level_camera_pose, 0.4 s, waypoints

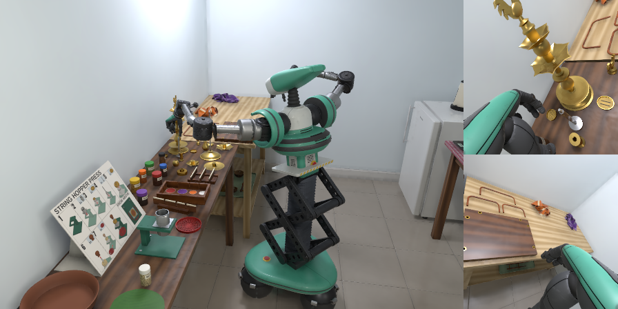R 306 682 2449, 0 100 0, -62 0 78, 96, tips 15 -12 123, 21 106 124, 4 106 125, -13 107 122, -28 104 102. L -325 789 2087, 1 100 1, 69 0 -73, 53, tips 15 -12 125, 23 -80 126, 6 -80 125, -10 -40 66, -21 -39 59. Base. Camera 1748, 0 41 91, 100 0 0
R576671862500600500438500578096t500500500i500500500m500500500r500500500l500500500 L419697772501600501569500427053t500500500i500500500m500500500r500500500l500500500 B500500500

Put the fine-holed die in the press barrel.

L394727787499600502571503430055t500501500i500498500m500498501l500500501
